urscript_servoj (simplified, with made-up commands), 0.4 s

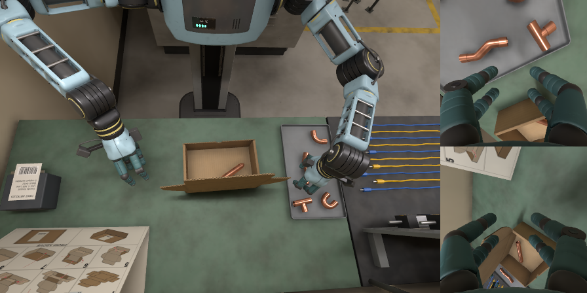R joints 121 66 -122 116 -97 52 31, 536 -231 197, 51 21 -84, -78 -32 -55, 46, tips 19 -31 131, 19 32 131, -19 31 131, -19 -31 131. L joints 67 42 -60 78 -109 100 0, 552 274 113, -1 0 -100, 87 -50 -1, 43, tips 19 30 131, 19 -29 131, -19 -30 131, -19 30 131. Torso joints 719. Base. Camera 667 -48 795, -31 7 -95, 4 100 6
right: servoj([2.1038, 1.1462, -2.1280, 2.0297, -1.6991, 0.9037, 0.5425])
right: rq_move(149)
right: set_thumb([0.019, -0.031, 0.131])
right: set_index([0.019, 0.032, 0.131])
right: set_middle([-0.019, 0.031, 0.131])
right: set_ring([-0.019, -0.031, 0.131])
left: servoj([1.1682, 0.7379, -1.0520, 1.3660, -1.9031, 1.7411, 0.0046])
left: rq_move(157)
left: set_thumb([0.019, 0.030, 0.131])
left: set_index([0.019, -0.029, 0.131])
left: set_middle([-0.019, -0.030, 0.131])
left: set_ring([-0.019, 0.030, 0.131])
set_torso([0.719])
set_base([0.000, 0.000, 0.0000])

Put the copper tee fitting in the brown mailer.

right: servoj([2.1042, 1.1478, -2.1280, 2.0306, -1.6983, 0.9037, 0.5413])
right: rq_move(148)
left: servoj([1.2911, 0.4918, -1.0519, 0.8234, -2.0194, 1.6728, 0.4141])
left: rq_move(156)
left: set_thumb([0.019, 0.031, 0.131])
